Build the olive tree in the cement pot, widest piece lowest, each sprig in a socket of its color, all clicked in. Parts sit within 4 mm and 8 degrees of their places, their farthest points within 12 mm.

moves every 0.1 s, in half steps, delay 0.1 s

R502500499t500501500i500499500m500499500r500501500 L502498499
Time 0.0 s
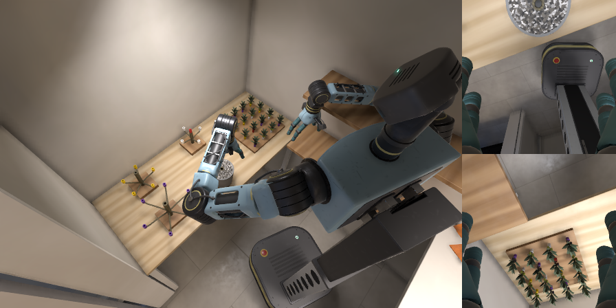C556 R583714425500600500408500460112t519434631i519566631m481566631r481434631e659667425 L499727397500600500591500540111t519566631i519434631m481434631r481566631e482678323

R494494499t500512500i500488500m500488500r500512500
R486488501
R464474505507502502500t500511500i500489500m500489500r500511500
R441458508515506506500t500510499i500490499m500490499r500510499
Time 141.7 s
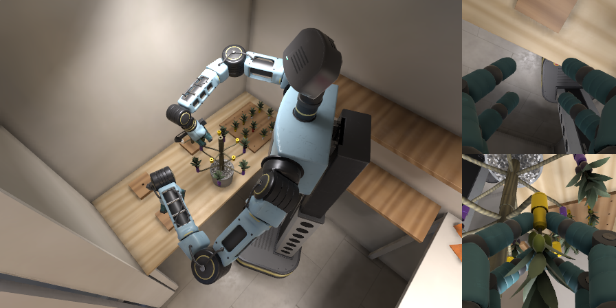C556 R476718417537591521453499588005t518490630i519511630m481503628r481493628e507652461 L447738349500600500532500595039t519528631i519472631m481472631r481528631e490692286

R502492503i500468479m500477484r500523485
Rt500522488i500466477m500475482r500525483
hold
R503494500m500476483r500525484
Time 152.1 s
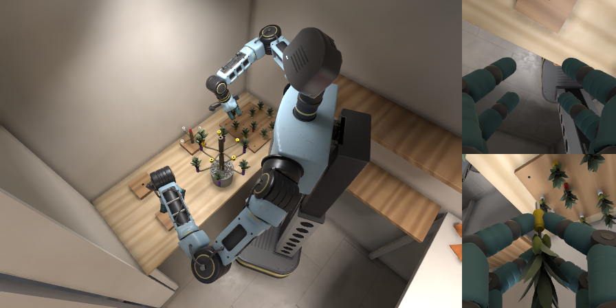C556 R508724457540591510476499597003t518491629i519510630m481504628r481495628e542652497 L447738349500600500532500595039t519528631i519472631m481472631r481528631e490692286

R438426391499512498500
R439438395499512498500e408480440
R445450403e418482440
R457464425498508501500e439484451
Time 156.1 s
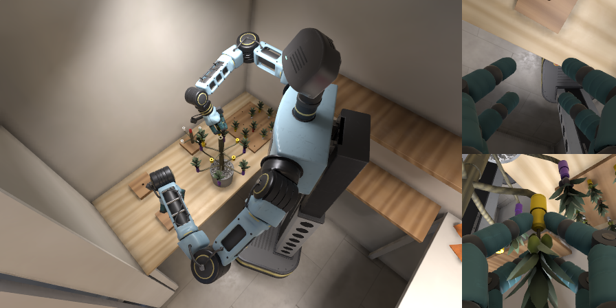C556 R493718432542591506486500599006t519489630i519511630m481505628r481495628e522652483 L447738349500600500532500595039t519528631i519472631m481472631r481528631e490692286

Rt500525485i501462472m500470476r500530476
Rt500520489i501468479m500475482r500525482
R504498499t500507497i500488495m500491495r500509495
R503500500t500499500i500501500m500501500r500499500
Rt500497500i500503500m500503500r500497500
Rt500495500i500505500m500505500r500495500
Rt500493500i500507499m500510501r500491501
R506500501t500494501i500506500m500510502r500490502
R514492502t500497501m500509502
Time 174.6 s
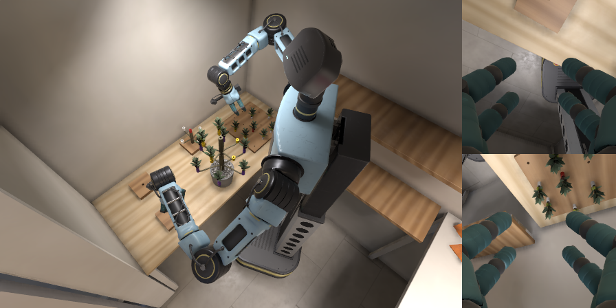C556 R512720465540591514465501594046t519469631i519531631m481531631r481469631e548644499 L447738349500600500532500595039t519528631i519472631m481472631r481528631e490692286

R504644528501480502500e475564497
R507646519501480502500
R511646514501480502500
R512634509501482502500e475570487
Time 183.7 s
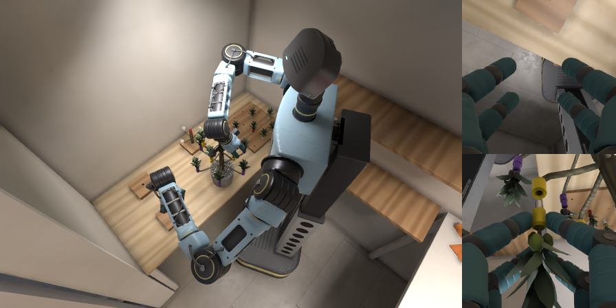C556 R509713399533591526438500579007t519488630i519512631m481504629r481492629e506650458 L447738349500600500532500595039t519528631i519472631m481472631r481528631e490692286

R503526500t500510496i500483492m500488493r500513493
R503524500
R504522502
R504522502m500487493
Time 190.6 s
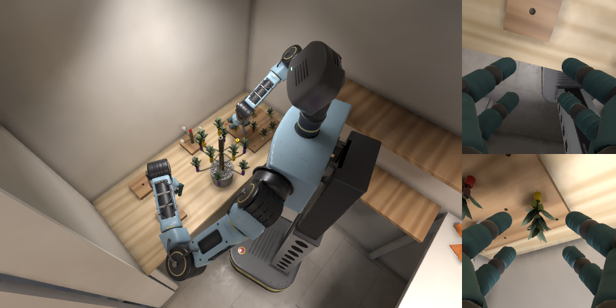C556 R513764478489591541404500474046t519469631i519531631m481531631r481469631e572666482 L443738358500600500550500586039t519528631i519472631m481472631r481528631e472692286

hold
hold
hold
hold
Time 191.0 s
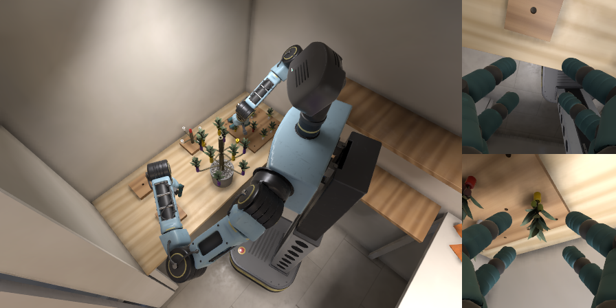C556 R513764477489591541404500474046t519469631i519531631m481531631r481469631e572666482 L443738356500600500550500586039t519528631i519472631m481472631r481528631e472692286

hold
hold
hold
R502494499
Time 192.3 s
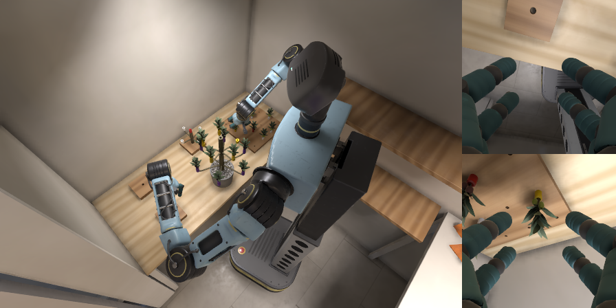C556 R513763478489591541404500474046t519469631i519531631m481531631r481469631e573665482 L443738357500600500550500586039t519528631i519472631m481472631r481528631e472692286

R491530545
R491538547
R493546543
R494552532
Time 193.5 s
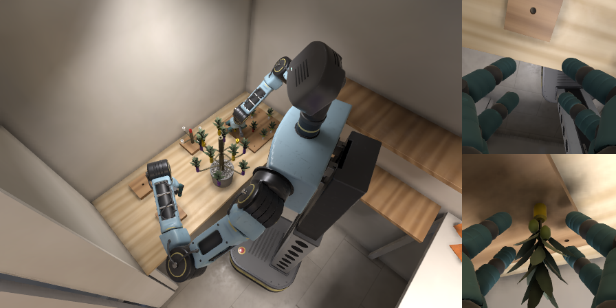C556 R510787492489591541404500474046t519469631i519531631m481531631r481469631e563677477 L443738357500600500550500586039t519528631i519472631m481472631r481528631e472692286

R499512508t500505500
Rt500505500i500495500m500495500r500505500
Rt500505500i500495500m500495500r500505500
Rt500505500i500495500m500495500r500505500
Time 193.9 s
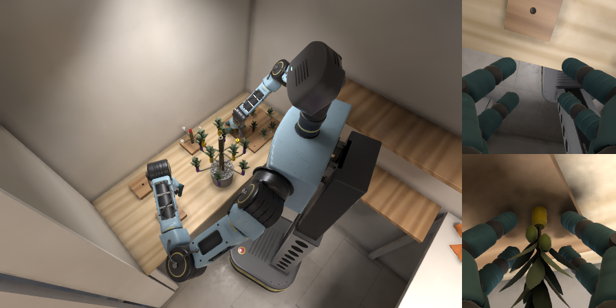C556 R510789493489591541404500474034t519475631i519525631m481526631r481475631e562679476 L443738357500600500550500586039t519528631i519472631m481472631r481528631e472692286

Rt500505500i500495500m500495500r500505500
Rt500505500i500495500m500495500r500505500
Rt500505500i500495500m500495500r500505500
Rt500505500i500495500m500495500r500505500
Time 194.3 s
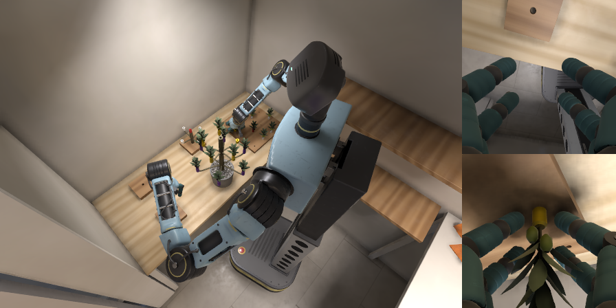C556 R510789493489591541404500474022t519481631i519520631m481520631r481480631e562679476 L443738357500600500550500586039t519528631i519472631m481472631r481528631e472692286

Rt500505500i500495500m500495500r500505500
Rt500505500i500495500m500495500r500505500
Rt500505500i500495500m500495500r500505500
Ri500495500m500495500r500505500
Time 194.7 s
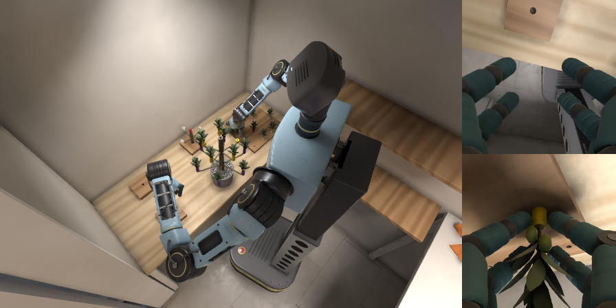C556 R510789493489591541404500474011t519487631i519515631m481515631r481486631e562679476 L443738357500600500550500586039t519528631i519472631m481472631r481528631e472692286

Rt500501500i500498500m500499500r500501500
Rt500507496i500489495m500491496r500509496
Rt500513493i500480490m500483491r500517491
Rt500515492i500476487m500480489r500520489
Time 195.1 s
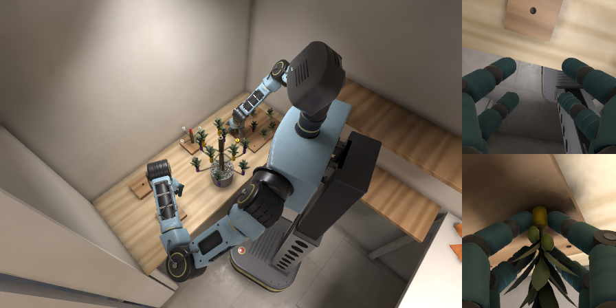C556 R510789493489591541404500474008t519489631i519513631m481509630r481491630e562679476 L443738357500600500550500586039t519528631i519472631m481472631r481528631e472692286

Rt500515493i500476487m500484491r500517491
R502496499m500484491r500516491
R502486499
R502470499
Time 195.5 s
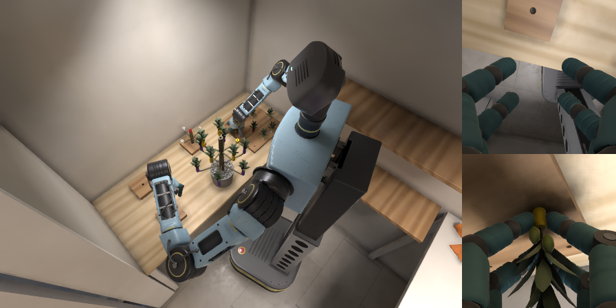C556 R510789493489591541404500474005t519490630i519512630m481506628r481495628e562678476 L443738357500600500550500586039t519528631i519472631m481472631r481528631e472692286

R502452499
R502440496500502500500
R503438488500506500500
R502438476500510500500
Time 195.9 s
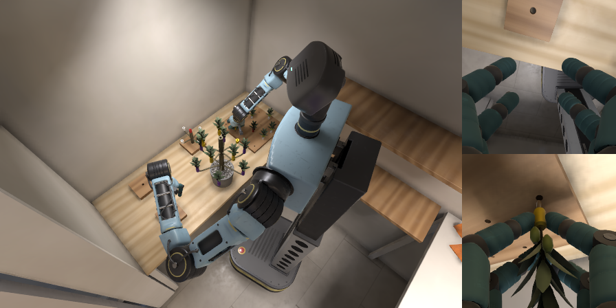C556 R510783493489591541403500474005t519491630i519512630m481506628r481495628e565675478 L443738357500600500550500586039t519528631i519472631m481472631r481528631e472692286

R504428456500520500500e513464513
R507414437500528500500
R512402420500536500500
R515394415500542500500
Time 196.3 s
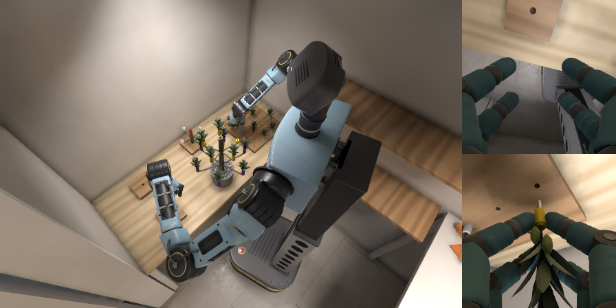C556 R510770486493591542401500485004t519491630i519511630m481506628r481495628e568668481 L443738357500600500550500586039t519528631i519472631m481472631r481528631e472692286

R520392411500546500500
R520392411500548500500e490472503
R523394412499550498500
R524396413500550497500
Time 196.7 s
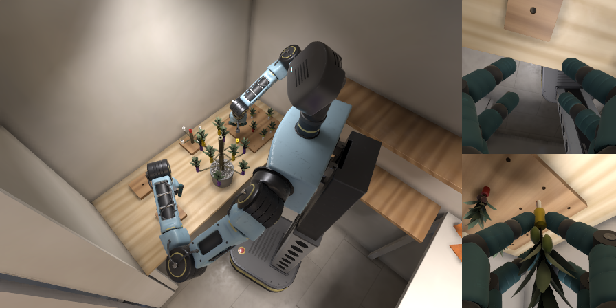C556 R514753472503591542400499509004t519491630i519511630m481506628r481495628e569663482 L443738357500600500550500586039t519528631i519472631m481472631r481528631e472692286

R524398413500550497500
R526400412500550497500
R524400410502550499500
R523400409502550499500e459480493
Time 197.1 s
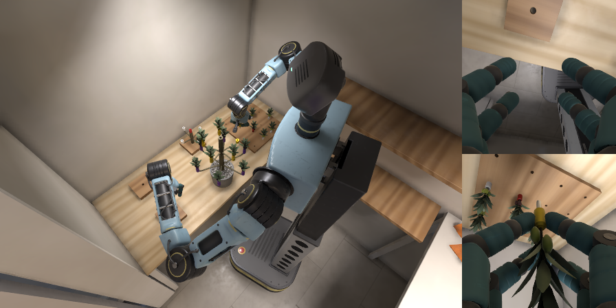C556 R517739460513591540405499532004t519491630i519511630m481506628r481495628e567661482 L443738357500600500550500586039t519528631i519472631m481472631r481528631e472692286

R517402404499548498500e443474486
R510404399499548498500e428456479
R495410392499548498500e411436470 Le498500504
R481418391500546497500e401420457
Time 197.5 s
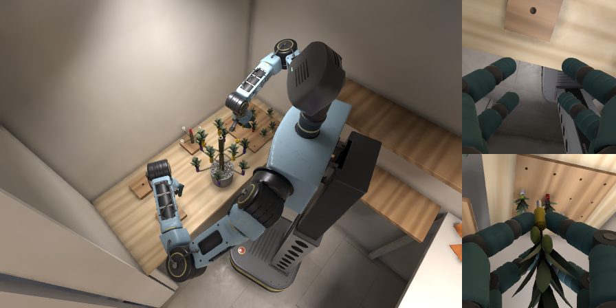C556 R520724446522591535417499556004t519491630i519511630m481506628r481495628e559657480 L443738357500600500550500586039t519528631i519472631m481472631r481528631e472692286

R469430395500542497500e402424449
R464442404499536498500e414430445
R467458424499528498500e432452451
R475472448500520500500e455468464
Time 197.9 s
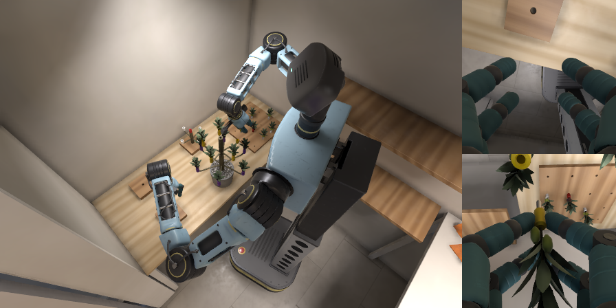C556 R517712429530591529431500573004t519491630i519511630m481506628r481495628e545646473 L443738357500600500550500586039t519528631i519472631m481472631r481528631e472692286

R485484471e474486480
R495492486
hold
hold
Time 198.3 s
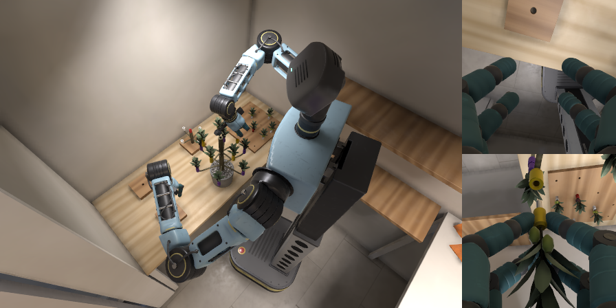C556 R513708422533591527438499578006t519490630i519512630m481506628r481495628e539642468 L443738357500600500550500586039t519528631i519472631m481472631r481528631e472691286

hold
R503514498
R506526495
R506534495
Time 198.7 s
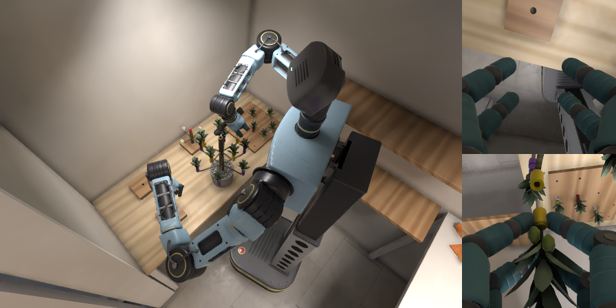C556 R513709422533591527438500578006t519490630i519513630m481506628r481495628e538642468 L443738357500600500550500586039t519528631i519472631m481472631r481528631e472691286

R505532496
R502528499
R503526500i500475486
R503524500
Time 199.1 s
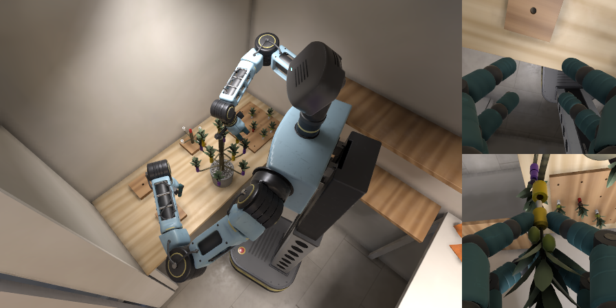C556 R513714422533591527438500578006t519490630i519513630m481506628r481495628e538644468 L443738357500600500550500586039t519528631i519472631m481472631r481528631e472691286

R503524500
R503522500
R504520499
R503514500
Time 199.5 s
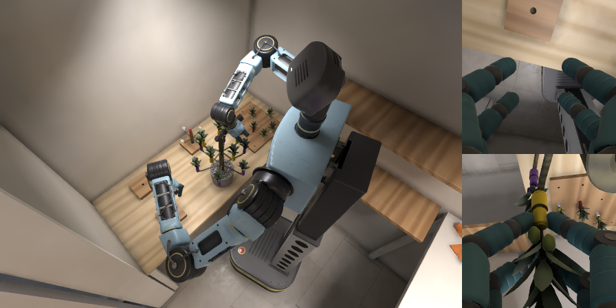C556 R514718422533591527438500578006t519490630i519513630m481506628r481495628e537647467 L443738357500600500550500586039t519528631i519472631m481472631r481528631e472691286

R503510500
R503500500
R502494499499500498500
R502492499t500513494i500475487
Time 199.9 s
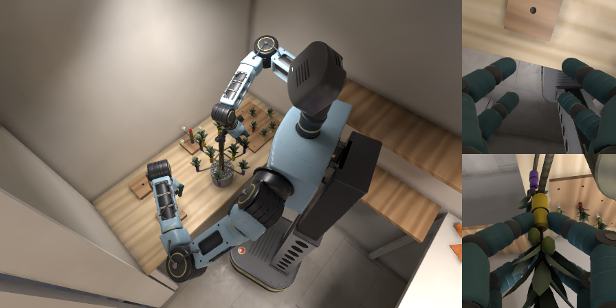C556 R514718422532591526438499579006t518490630i519513630m481506628r481495628e537647468 L443738357500600500550500586039t519528631i519472631m481472631r481528631e472691286

hold
hold
hold
R502498499t500507497i500487494m500492496r500509495
R502500499t499500500i500499500m500499500r500499500
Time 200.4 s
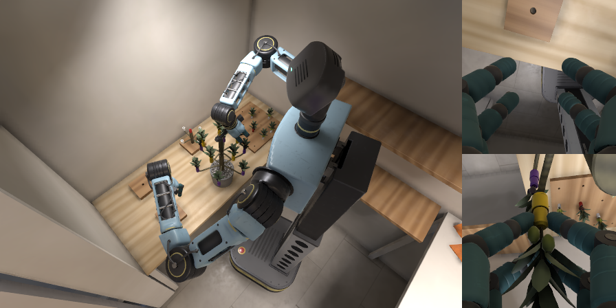C556 R514718422533591526438500578007t519490630i519513630m481506628r481494628e537647468 L443738357500600500550500586039t519528631i519472631m481472631r481528631e472691286

Rt500498500i500502500m500502500r500498500
Rt500496500i500504500m500504500r500496500
Rt500493500i500506500m500508501r500492501
R503498500t500493500i500507500m500509502r500489502
R511492507i500503500m500509502r500488502
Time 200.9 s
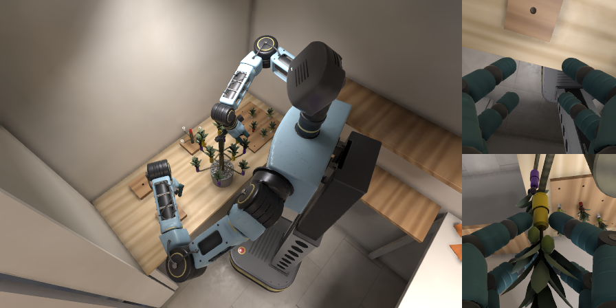C556 R514718422533591526438500578018t518484630i519518631m481511628r481488629e537647468 L443738357500600500550500586039t519528631i519472631m481472631r481528631e472691286

R521484514t500494501i500504500m500511502r500489502
R534472524t500494500i500503500m500509501
R543466533t500495501m500507501
R543466543498504504500i500502500
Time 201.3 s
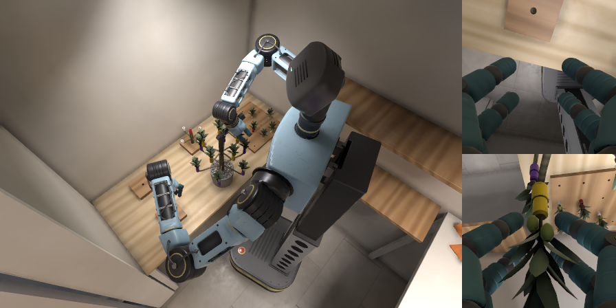C556 R516715424533591526438500578029t518477631i519523631m481521631r481477631e542645471 L443738356500600500550500586039t519528631i519472631m481472631r481528631e472691286

R537472555495510506500
R528482579491520512500e605490548
R515490602488526517500
R495502615487532523500
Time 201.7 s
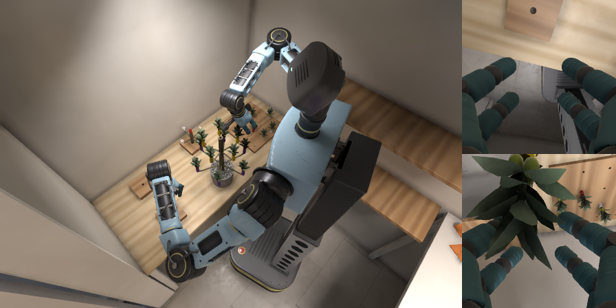C556 R521712432531592522442500581032t518475631i519524631m481524631r481476631e552643477 L443738356500600500550500586039t519528631i519472631m481472631r481528631e472691286

R474514614487534525500
R454528601488536527500
R439538588491536527500
R428546573492538529500
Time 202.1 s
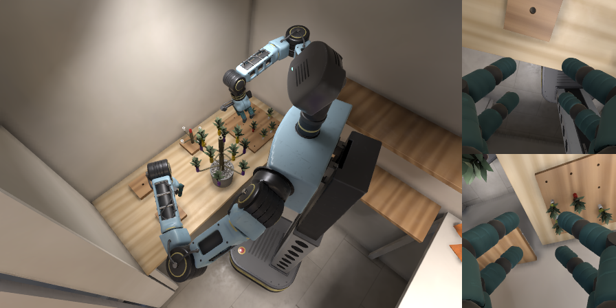C556 R518713449522597509457501590032t518475631i519524631m481524631r481476631e570645483 L443738357500600500550500586039t519528631i519472631m481472631r481528631e472691286

R421552561493538531500
R418556548494538532500e490520500
R417558539496536534500e475520497
R414560529497536532500
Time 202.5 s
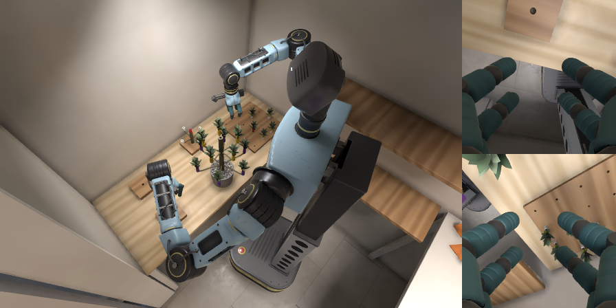C556 R504722460506600500479501598032t518475631i519524631m481524631r481476631e571650483 L443738357500600500550500586039t519528631i519472631m481472631r481528631e472691286

R410564524498536534500
R408566518500536533500
R407568514501538534500
R405572508504538535500
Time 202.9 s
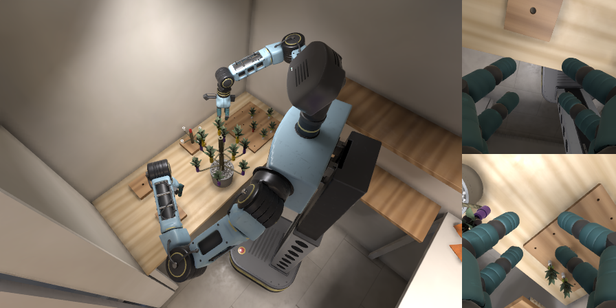C556 R489732464490599500499500600032t518475631i519524631m481524631r481476631e565655482 L443738357500600500550500586039t519528631i519472631m481472631r481528631e472691286

R404574503504536535500
R400578499506536534500
R400582494507536532500e425550465
R403580492508532529500e425550459
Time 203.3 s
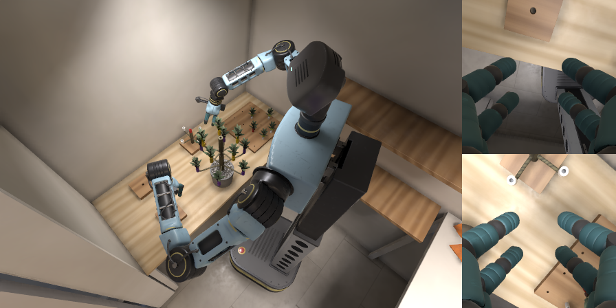C556 R475742465475597504517500599032t518475631i519524631m481524631r481476631e558660480 L443738357500600500550500586039t519528631i519472631m481472631r481528631e472691286

R413572489508528527500e427550455
R431556490506520521500
R451540490504514515500
hold
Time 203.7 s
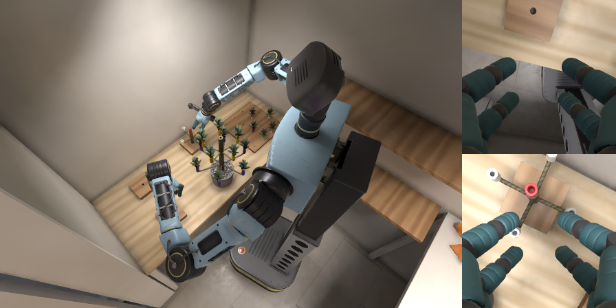C556 R461754465464592513533500594032t518475631i519524631m481524631r481476631e547667473 L443738357500600500550500586039t519528631i519472631m481472631r481528631e472692286

hold
hold
hold
hold
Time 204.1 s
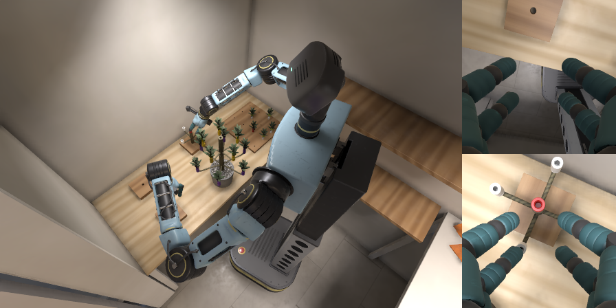C556 R457757464461591515536500593032t518475631i519524631m481524631r481476631e545670471 L443738357500600500550500586039t519528631i519472631m481472631r481528631e472692286

R496510501
R491522502
R486536505
R485544504
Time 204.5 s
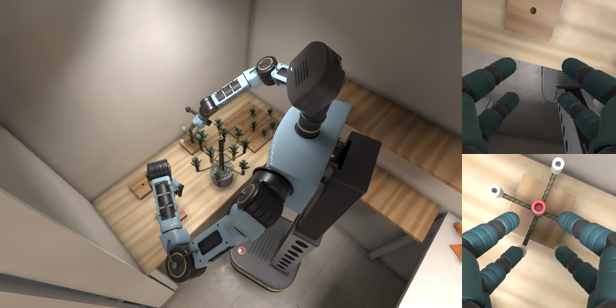C556 R456760464461591515536500593032t518475631i519524631m481524631r481476631e543672469 L443738357500600500550500586039t519528631i519472631m481472631r481528631e472692286

R486550505501502502500
R488554504
R492548503
R497538502
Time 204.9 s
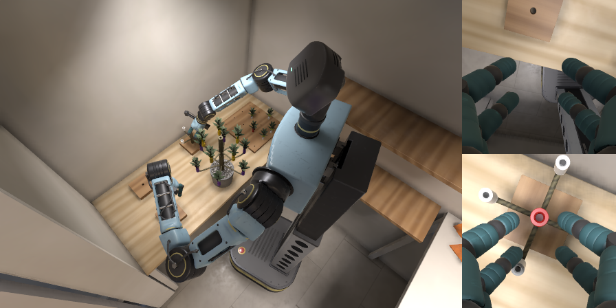C556 R454767465461591515536500593032t518475631i519524631m481524631r481476631e541676466 L443738357500600500550500586039t519528631i519472631m481472631r481528631e472692286

R500526500
R502518499t500506500i500496500m500495500r500505500
hold
R503506500t500506500i500496500r500505500
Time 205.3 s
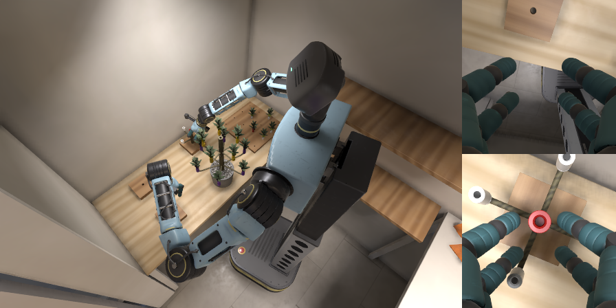C556 R453772465461591515537500593029t518478631i519523631m481522631r481478631e539680462 L443738357500600500550500586039t519528631i519472631m481472631r481528631e472692286

Rt500506499i500496500m500495500r500505500
Rt500506500i500496500m500495500r500505500
Rt500506500i500496500r500505500
Rt500505500i500496500m500495500r500505500
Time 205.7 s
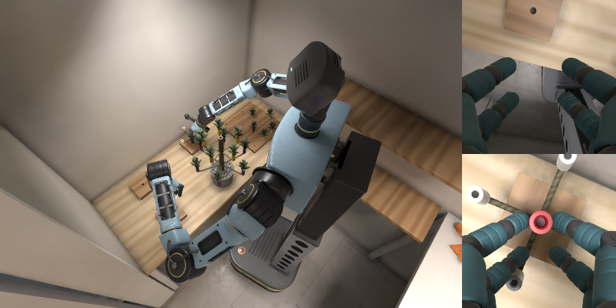C556 R453773465460591515537500593016t518486631i519518631m481516631r481484631e539680462 L443738357500600500550500586039t519528631i519472631m481472631r481528631e472692286

Rt500500499i500501500m500495500r500505500
Rt500499499r500505500
Rt500507497i500490497m500492497r500508497
Rt500520491i500471486m500476486r500524486
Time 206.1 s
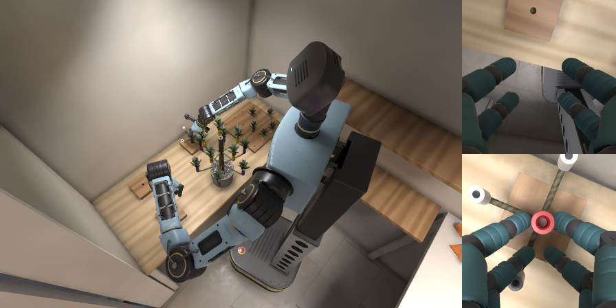C556 R453773465460591516537500593017t518486631i519519631m481512631r481489631e539680462 L443738357500600500550500586039t519528631i519472631m481472631r481528631e472692286

Rt500530483i500458473m500464473r500536472
Rt500531480i500456467m500465470r500535470
Rt500529481m500467472r500533472
hold
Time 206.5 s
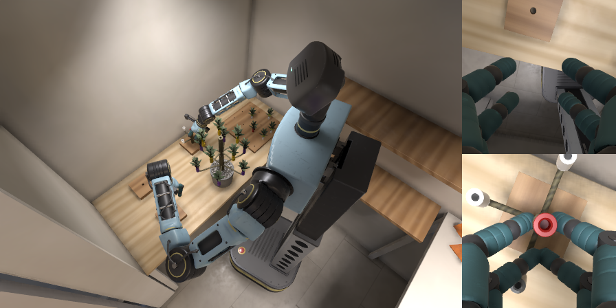C556 R453773465460591516537500593010t518490629i519516631m481505627r481495628e539680462 L443738357500600500550500586039t519528631i519472631m481472631r481528631e472692286

Rt500528482m500467473
R504496499
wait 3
R502484499e495486504
R502468499
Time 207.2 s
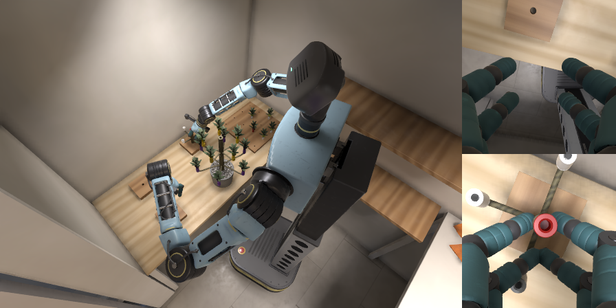C556 R453772465460591516537500593010t518490629i519516631m481505627r481495628e539680462 L443738357500600500550500586039t519528631i519472631m481472631r481528631e472692286

R504440499500498500500
R508416497500496500500
R511390491500486500500
R516374488500476500500e538430549
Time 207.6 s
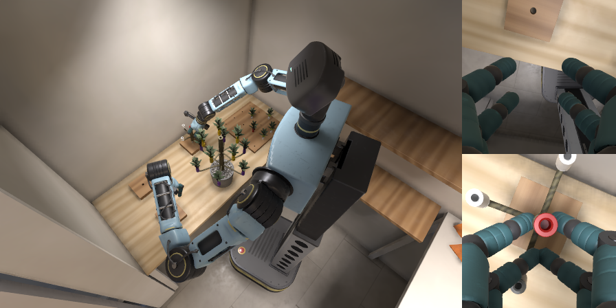C556 R453765465460591515536500593010t518490629i519516631m481505627r481495628e540675466 L443738357500600500550500586039t519528631i519472631m481472631r481528631e472692286

R524364482500468500500e549424550
R532360476499462498500e550426545
R537360469499458498500e553430540
R537362463499456498500e553434532
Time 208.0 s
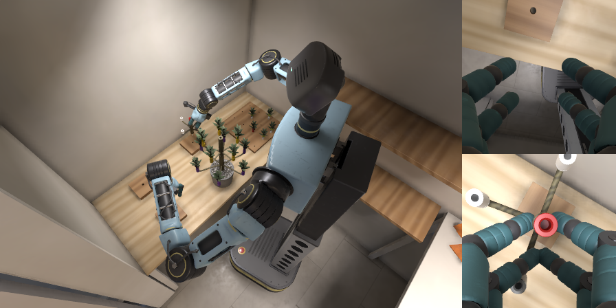C556 R456745463458590510522500598010t518490629i519516631m481505627r481495628e548664474 L443738357500600500550500586039t519528631i519472631m481472631r481528631e472692286

R541364458499454498500
R541366455499452498500
R545368450499452498500
R546370449500450500500
